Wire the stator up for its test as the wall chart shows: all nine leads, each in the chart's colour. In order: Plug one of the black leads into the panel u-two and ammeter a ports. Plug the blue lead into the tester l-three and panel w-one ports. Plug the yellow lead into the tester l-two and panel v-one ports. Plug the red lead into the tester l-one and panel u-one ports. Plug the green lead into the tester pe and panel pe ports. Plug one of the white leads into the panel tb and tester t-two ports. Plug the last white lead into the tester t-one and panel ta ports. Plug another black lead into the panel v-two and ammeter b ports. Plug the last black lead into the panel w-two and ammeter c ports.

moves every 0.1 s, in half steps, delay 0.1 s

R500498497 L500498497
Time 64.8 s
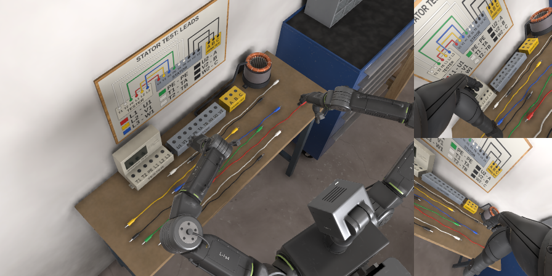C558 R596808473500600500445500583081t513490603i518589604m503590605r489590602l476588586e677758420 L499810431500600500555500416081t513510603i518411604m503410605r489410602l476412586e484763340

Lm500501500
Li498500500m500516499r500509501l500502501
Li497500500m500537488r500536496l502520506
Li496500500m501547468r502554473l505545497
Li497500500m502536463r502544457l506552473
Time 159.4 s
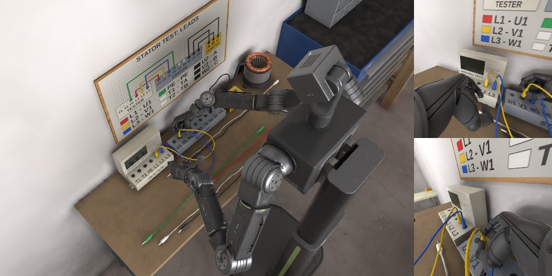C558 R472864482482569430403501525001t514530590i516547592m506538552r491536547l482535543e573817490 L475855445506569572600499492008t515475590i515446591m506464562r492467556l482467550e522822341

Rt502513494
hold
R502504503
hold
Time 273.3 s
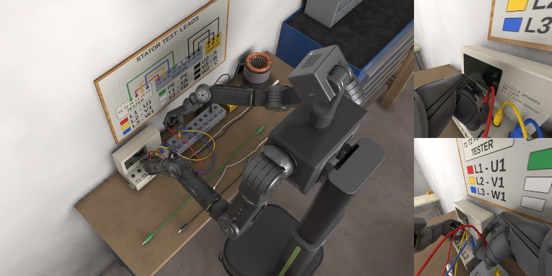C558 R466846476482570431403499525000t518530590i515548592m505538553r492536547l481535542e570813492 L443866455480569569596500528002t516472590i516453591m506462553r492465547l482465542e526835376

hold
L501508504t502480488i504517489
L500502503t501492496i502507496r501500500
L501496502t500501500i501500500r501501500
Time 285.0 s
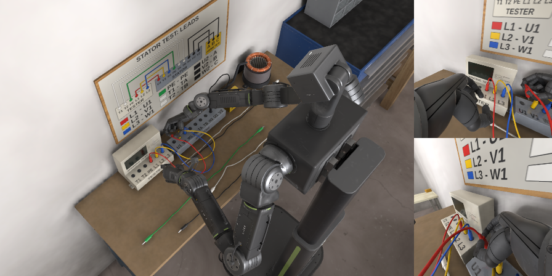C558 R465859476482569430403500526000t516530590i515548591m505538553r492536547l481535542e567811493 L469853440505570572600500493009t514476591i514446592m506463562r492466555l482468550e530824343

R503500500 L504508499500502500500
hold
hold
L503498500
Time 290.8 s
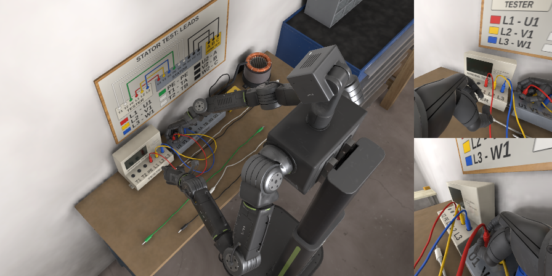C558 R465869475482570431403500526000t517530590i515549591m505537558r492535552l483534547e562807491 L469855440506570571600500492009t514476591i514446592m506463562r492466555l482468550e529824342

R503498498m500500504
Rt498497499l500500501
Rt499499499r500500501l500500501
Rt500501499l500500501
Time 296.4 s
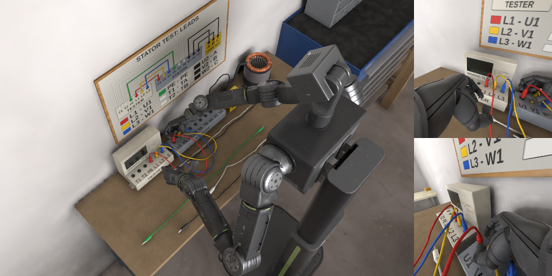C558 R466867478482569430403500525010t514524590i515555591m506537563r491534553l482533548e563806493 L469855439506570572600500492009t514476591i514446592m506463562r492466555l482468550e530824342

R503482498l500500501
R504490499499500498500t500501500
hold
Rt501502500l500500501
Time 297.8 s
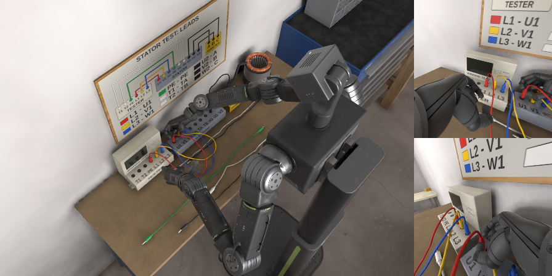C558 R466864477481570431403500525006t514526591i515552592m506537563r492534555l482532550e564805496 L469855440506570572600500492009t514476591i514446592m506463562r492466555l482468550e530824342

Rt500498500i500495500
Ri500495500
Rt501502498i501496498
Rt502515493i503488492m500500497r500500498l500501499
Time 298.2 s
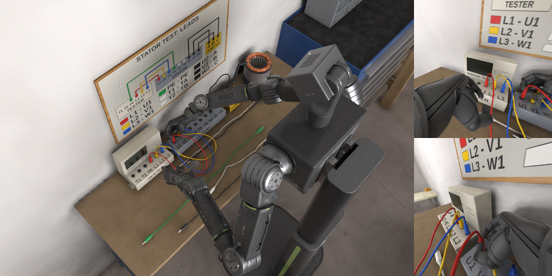C558 R466864477481570431403500525005t514525591i515547592m506537563r492534555l482532550e564805496 L469855440506570572600500492009t514476591i514446592m506463562r492466555l482468550e530824342

Rt503523486i504482485l500500498
Rt503525484i505480483r500500498
Ri505479483m500500497r500500498l501500498
Rt503525484r500500498l501501498
Rt503525483i505478482m500500497r500500498
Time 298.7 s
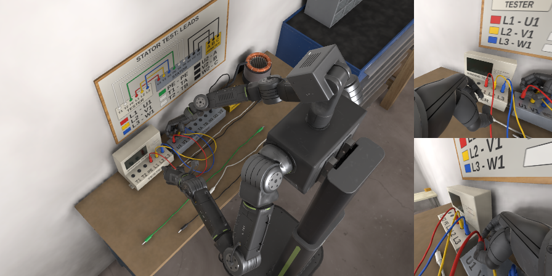C558 R466864477481570431403500525003t515527591i516547592m506537559r492534553l482533548e564805496 L469855440506570572600500492009t514476591i514446592m506463562r492466555l482468550e530824342

Rt503526482m500500497r500500498l500500498
hold
Rt504526482i506477481m500500498r500500498l500500498
Rm500500498r500500498
hold
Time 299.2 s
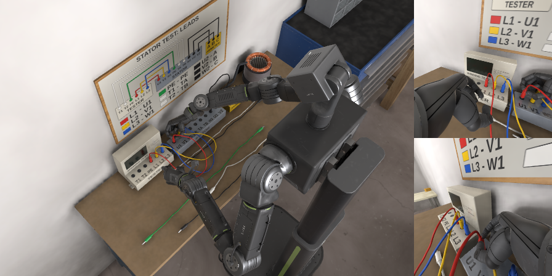C558 R466864477481570431403500525002t515527591i516547592m506537555r492534550l482533545e564805496 L469855440506570572600500492009t514476591i514446592m506463562r492466555l482468550e530824342

hold
R503502498t504527481m500501499r500501499l500501499
R503504498
R503508498499500498500
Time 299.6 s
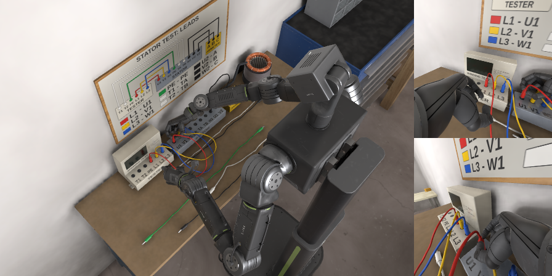C558 R466864477481570431403499525002t515527591i515547593m506537554r492534549l482534544e564805496 L469855440506570572600500492009t514476591i514446592m506463562r492466555l482468550e530824342

R503512498
R503516498r500501499l500501499
R502516496
R502518496
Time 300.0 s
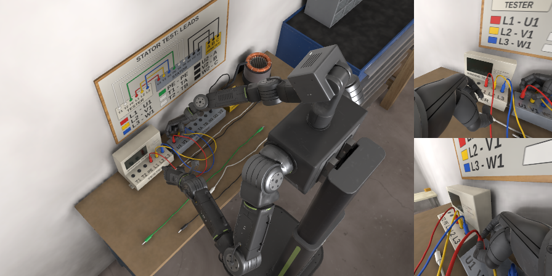C558 R466865478482569430403500526003t516528591i515547592m506538553r492535548l482535543e563805495 L470855440506570572600500492009t514476591i514446592m506463562r492466555l482468550e529824342

R502520496
hold
R502516493
hold
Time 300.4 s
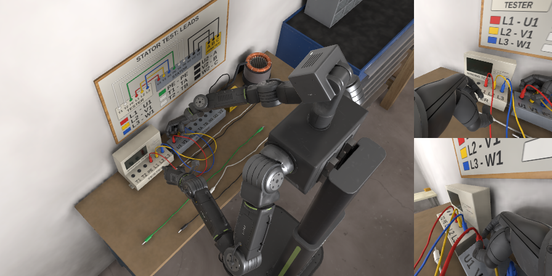C558 R466866478482569430403500526003t517527591i515547592m506538553r492536547l482535542e562805493 L470855440506570571600500492009t514476591i514446592m506463562r492466555l482468550e529824342

hold
hold
R502504496t501524484i505479484l500500501
R503498498t499515492i502489493m500499504r500499502l501499503
Rt498502498i500503498m499500506r500499506l501498505
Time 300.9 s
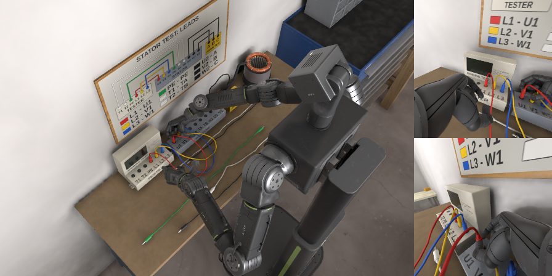C558 R466866478482569430403500526002t517527591i516546592m506538553r492535547l482535543e562805493 L470855440506570571600500492009t514476591i514446592m506463562r492466555l482468550e529824342

Rt498497500i499508500m499498507r500499507
Rt497497500i498509500m500499506
Rt497496500m500499503r500499503l500500501
Rt498498500i499502500m500500502r500500502l500500501
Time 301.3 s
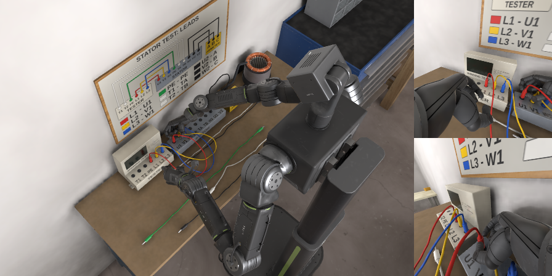C558 R466866478482569430403500526008t515525591i515554592m505536561r492534554l482533548e563805494 L469855439506570571600500492009t514476591i514446592m506463562r492466555l482468550e529824342

Ri500499500l500500501
R503496500l500500501
R504490499l500500501
R505486496
R505488496t500501500
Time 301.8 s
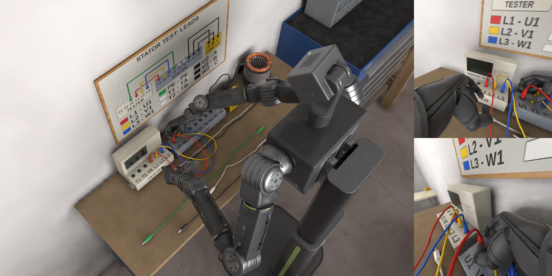C558 R466866478482569430403500525010t514523591i515554592m505536562r492534556l482533549e563805494 L469855440506570572600500492009t514476591i514446592m506463562r492466555l482468550e530824342

hold
Rt501501500l500499501
Rt501501500
hold
Rt500502500i500497500
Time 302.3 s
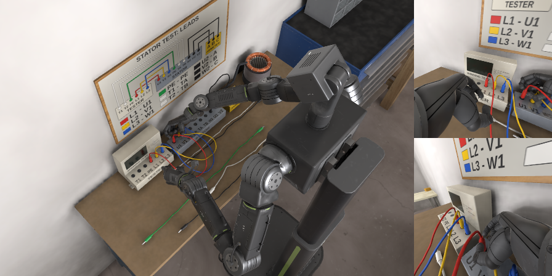C558 R466864477482569430403500525008t514524591i515554592m505536562r492534556l482532550e564805496 L469855440506570572600500492009t514476591i514446592m506463562r492466555l482468550e530824342

Rt500504500i500495500
Rt500504500i501495500
R503498500501500502500i501495500
Rt500498500i501495500
Rt500498499i500499499
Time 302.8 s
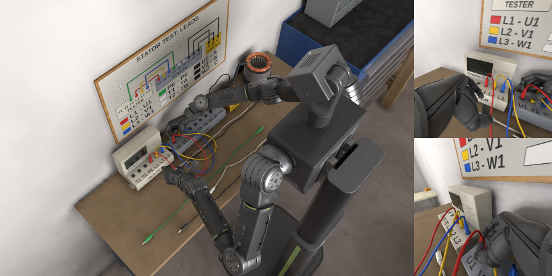C558 R466864477482569430403500525003t514527591i515549592m505536562r492534556l482532550e564805496 L469855440506570572600500492009t514476591i514446592m506463562r492466555l482468550e530824342

Rt501509495i502490494m500500499r500500498l500501499
Rt502520489i503483488m500500497l501500498
Rt503525485i504479484r500500497
Rt503523486i503481485m500500497l501500498
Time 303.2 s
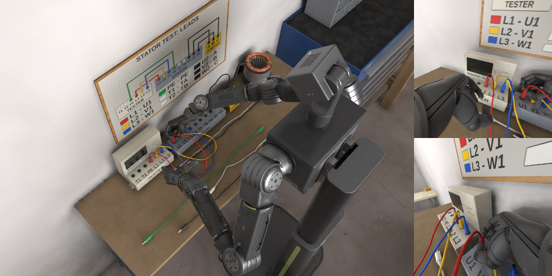C558 R466865477482570431403500525002t515527590i517547591m505536561r492534554l482533549e564805496 L469855440506570572600500492009t514476591i514446592m506463562r492466555l482468550e530824342

Rt503520489i503483488m500500497r500500498l501500498
Rt504522486i504480485r500500498
Rt504525484i505479483m500500497r500500498l500500498
Rt504526482i505478482r499500498l500500498
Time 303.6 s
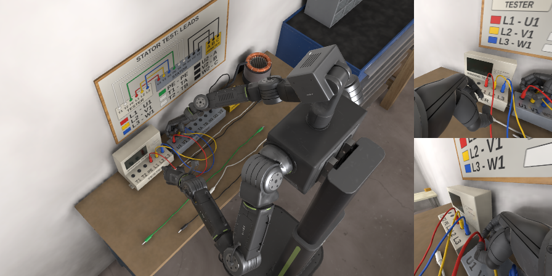C558 R466864477481570431403500525002t514527591i516547592m505536557r492534552l483533547e564805496 L469855439506570572600500492009t514476591i514446592m506463562r492466555l482468550e530824342

Rm500500497r499500498
Rr500500498l500500498
Ri505477481m500501498r500501498
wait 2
R504504499
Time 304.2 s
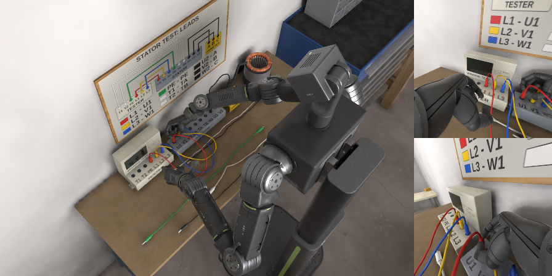C558 R466864477481570431403500526002t514527592i516546592m505537553r492535548l482533544e564805496 L469855440506570572600500492009t514476591i514446592m506463562r492466555l482468550e530824342

R504510499500498500500t504527481m500501499r500501499l500501500
R504514499
R504516499
R503520498
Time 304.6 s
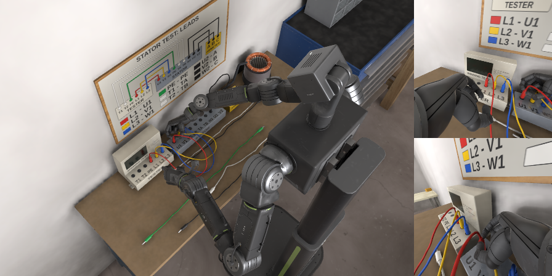C558 R466865477482569430403499525003t515527592i516546592m505538552r492536548l482534544e563805495 L470855439506570572600500492009t514476591i514446592m506463562r492466555l482468550e529824342

R504522499
hold
hold
hold
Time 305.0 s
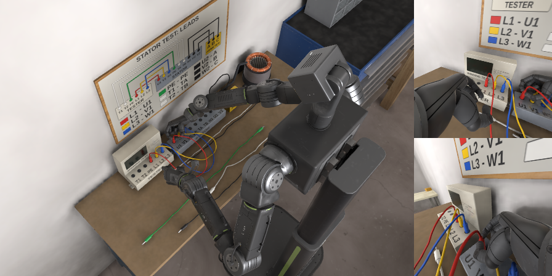C558 R466866477482569430403499525003t516527591i516547592m505538552r492536548l482534544e562805493 L470855439506570572600500492009t514476591i514446592m506463562r492466555l482468550e529824342

hold
R504504499500500500500t502524484i504479483m500499501l500501500 L495502491491504505500
R503496500t501515492i502489492m500499504r500500501l500500502 L490502477485508509500
Rt499502498i499502498m500500506r500498506l500501504 L487504470479510512500
R504494499t499497499i499508499m500499508r500499504l500499505 L488502469479510512500
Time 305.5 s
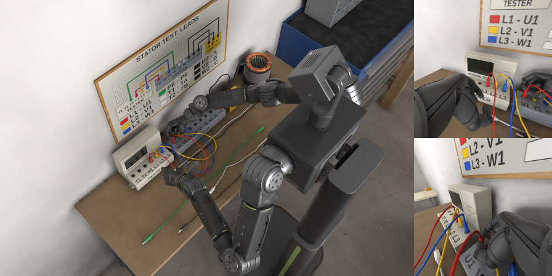C558 R466866477482570431403499525003t516527591i516547592m505538553r492536548l482534544e563805494 L469855438506572569600501491009t514476591i514446592m506463562r492466555l482468550e528823340

Ri499508499 L490502467477510513500
R504492502i499507501r500500502 L490504467477510513500
R505476509t499498500i500502500m500500502l500500501 L490504467477510513500
R509454518t499499500 L490504467479510512500
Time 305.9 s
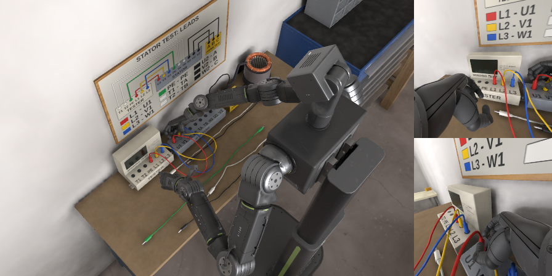C558 R466865478482570431403500525009t515524590i515554591m505536561r492534552l482533549e564805495 L466857431504582557598507483009t514476591i514446592m506463562r492466555l482468550e523818336

R513426523502500503500i500499500r500500502 L490504467479510512500
R517406519505500506500t500501500l501500501e532446584 L490504467477510513500
R524392499513498513500l501499501 L491504466477510513500
R530392480521496517500 L491504469479510512500
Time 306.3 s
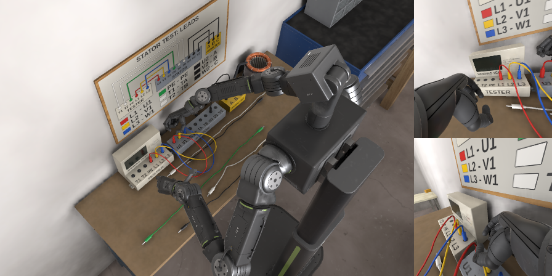C558 R467854481480571432403497525009t514524590i515554591m505536562r492534555l482533549e568800506 L463858425501589545596512475009t514476591i514446592m506463562r492466555l482468550e520813332

R533416474522496518500 L492504473482510509500
R536446477518494514500e510416543 L493502478486508508500
R532466486514496512500e530490525 L495502481488506507500
R528472491517498512500e549542518 L496500485488504507500
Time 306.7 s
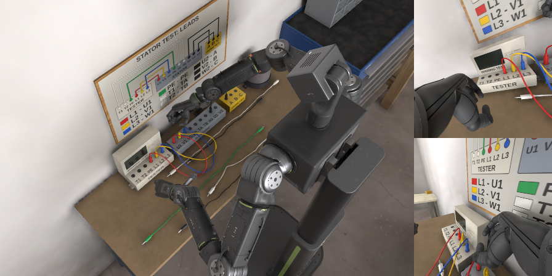C558 R471839479474577441404485523009t514524590i515554591m505536562r492534555l482533550e571780519 L461859420497594534594515468009t514476591i514446592m506463562r492466555l482468550e517809329

R534474499522500516500 L497502482486506508500
R541476504530500520500 L495504474483508511500
R545478509537500522500 L491506469479510512500
R546482510540500522500 L490506467477510513500
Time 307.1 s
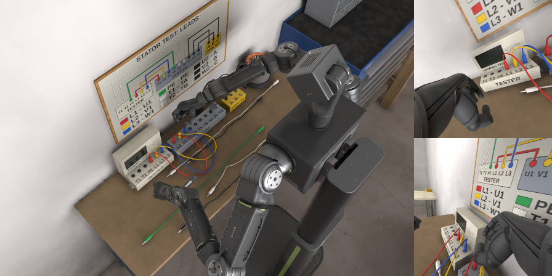C558 R477835478468581452405474519009t514524590i515554591m505536562r492534555l482533550e581789522 L460860416494596527591516463009t514476591i514446592m506463562r492466555l482468550e515807328

R549488510540502522500 L490504467477510513500
R553492512540502519500 L490506467477510513500
R559494515541504517500 L490506467477510513500
R567498514544504514500 L492506466479510512500
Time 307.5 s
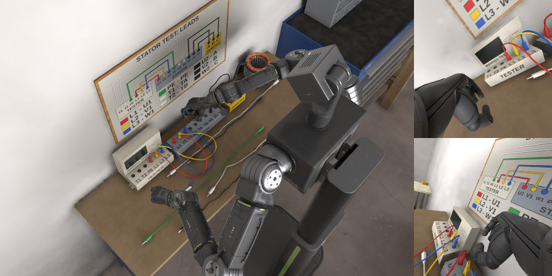C558 R484832481456586473410458511009t514524590i515554591m505536562r492534555l482533550e593798522 L457861409487598513587518455009t514476591i514446592m506463562r492466555l482468550e513803326

R575504515543506510500 L492506466477510513500e483474491
R583510516542510503500 L491506466477510513500e482476493
R592516517540514497500 L490506467477510513500e485480494
R597520518539518492500e561504503 L490506467477510510500e491482495
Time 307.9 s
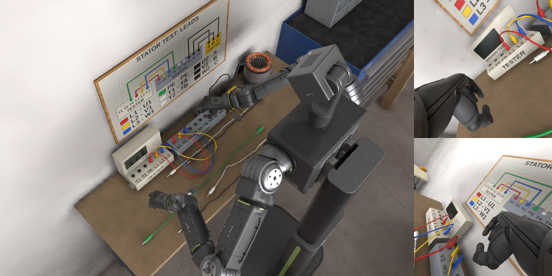C558 R495832485450587495413450503009t514524590i515554591m505536562r492534555l482533550e605803522 L455862404481598502583518448009t514476591i514446592m506463562r492466555l482468550e510798324

R600524519540518489500 L490506467477510513500e491484495
R600526519539518488500 L490506467477510513500e492484496
R600528519540520487500 L492506466477510513500
R600528519540520487500 L490506467479510512500
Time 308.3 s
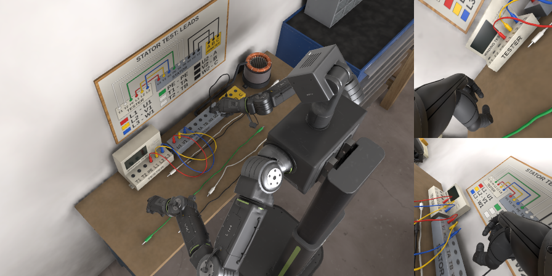C558 R515836489456586525411454501009t514524590i515554591m505536562r492534555l482533550e617804522 L452864397472595488578515439009t514476591i514446592m506463562r492466555l482468550e509795323

R599530520539520485500 L490506467479510512500
R597534518535522483500 L490508467477510513500
R592544517531524478500e547532466 L492508466477510513500
R583556516526528475500e546546452 L492508466477510513500
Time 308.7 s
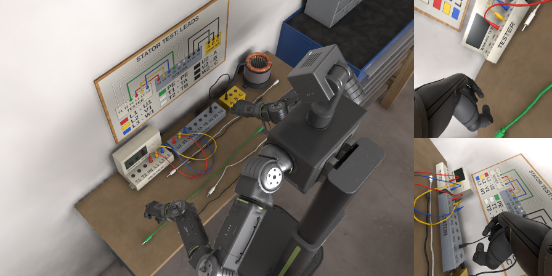C558 R532840494467580550408461502009t514524590i515554591m505536562r492534555l482533550e627806520 L450865390464591478573512432009t514476591i514446592m506463562r492466555l482468550e508793322

R572566515518530471500e547562430 L490506467477510513500
R563570512510532470500e551574402 L489508466477510513500
R557574512506534468500e554580377 L489510466477510513500
R554576511504534466500e547574365 L490512465479510512500
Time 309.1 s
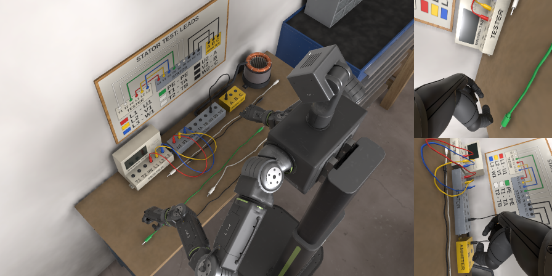C558 R546851498490577563404475515009t514524590i515554591m505536562r492534555l482533550e636815509 L447867384455583468567507426009t514476591i514446592m506463562r492466555l482468550e508792322

R554580511504532466500e532562369 L492518466479510512500
R553584512504532469500e518550380 L493528468480510510500
R542588508503524475500e508538395 L494538479483508508500
R525588503501516484500e501528410 L498544491
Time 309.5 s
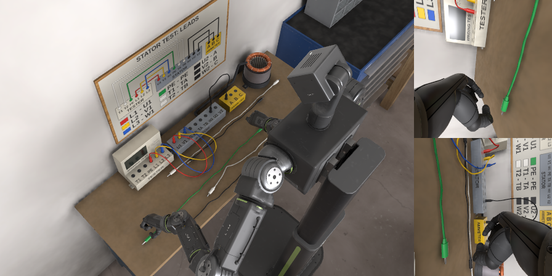C558 R557864500518575564407493535009t514524590i515554591m505536562r492534555l482533550e643827486 L445870377447575460562502422009t514476591i514446592m506463562r492466555l482468550e508792322

R513566500e498518438 L502534499
R506536498499502496500
L503504500
R502504499
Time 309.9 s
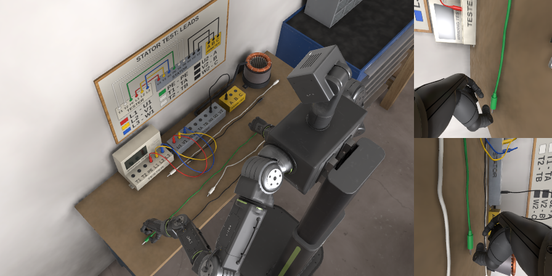C558 R560876501528573563409499542009t514524590i515554591m505536562r492534555l482533550e643831474 L444876376445572458561500420009t514476591i514446592m506463562r492466555l482468550e510797323

hold
hold
R500510497e499502486 L504508502
R499524496e497506470 L505522504
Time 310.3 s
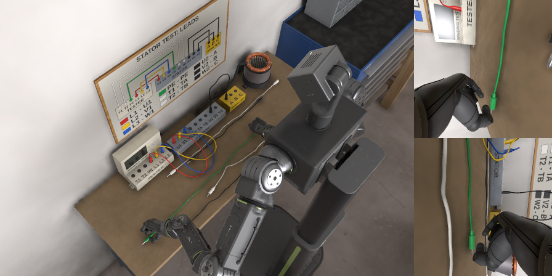C558 R560876501528572563409500541009t514524590i515554591m505536562r492534555l482533550e643831474 L444876376445573458560500420009t514476591i514446592m506463562r492466555l482468550e510797323

R498532494e496508462 L505528504
R500530497e497506467 L504528502
R500520497 L504518502
hold
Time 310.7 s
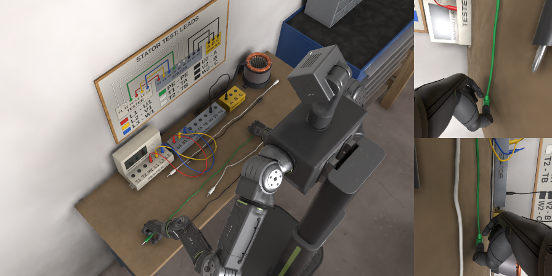C558 R560881500528572563409500541009t514524590i515554591m505536562r492534555l482533550e642832468 L445881376445573458561500420009t514476591i514446592m506463562r492466555l482468550e512801325

L503502500
Lt501500500
Rt501499500
Rt501503499i501497499m500500499 Lt501499500i500502500
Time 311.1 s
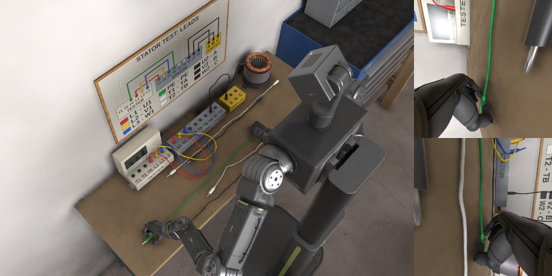C558 R560882500528572563409499542009t514525590i515555591m505536562r492534555l482533550e642832467 L445882376445572458561500420009t514475591i514445592m506463562r492466555l482468550e512802326

R503502500t502510496i502490495m500500498r500500498l500500498 L503498500t501496500i501505500
R503498500t503518491i504483490m500500497e503500488 L503494500
R503496500t503521488i504480487m500500497r500500497e503500485 L503494500i501506500
Rt502516491i503485491m500500497l501500498 Lt500498500i501506500
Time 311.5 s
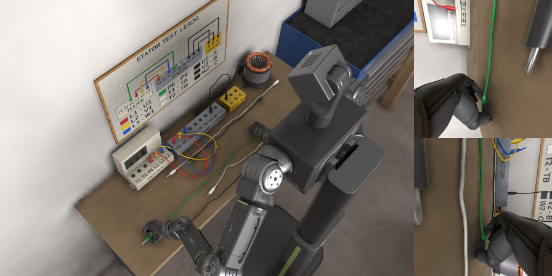C558 R560882500528573563409500541002t515529589i515550589m505536560r492534554l482533549e642832467 L445881376445573458561500420004t515472591i515449592m506463562r492466555l482468550e512801325

R502490499t501513493i502489495m500500497r500500498 L503490500t500500499i500503498
R502484499t500509495i501494498r500500498l501501498e503500488 L501482502t501490494i502511493m500500498r500500498l501499499
R499474498m500500497r500500498l500500498e503500485 L504470505t503481487i504517486m500500497l501500498
R496466495i501493497r500500498l500500498e502502476 L508464507t503478485i505519485r500500497
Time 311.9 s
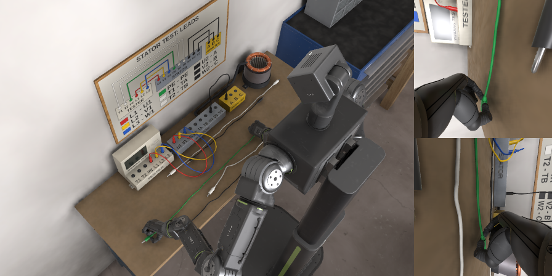C558 R560880500528573563409500541001t516529590i516550590m505536557r492534551l483533546e642832465 L445879376445573458560500420002t515472590i515452591m506463561r492466555l482467549e512800325

R496470495t500511494i501490496m500500498r500500498l500500498e500502480 L508470507m500500497l501500498
Re499502486 L505484504t503476483i505521484r500500498l501500498
Rm500501498r500501498 Lm500500497r500500498
Lr500500498l500500498
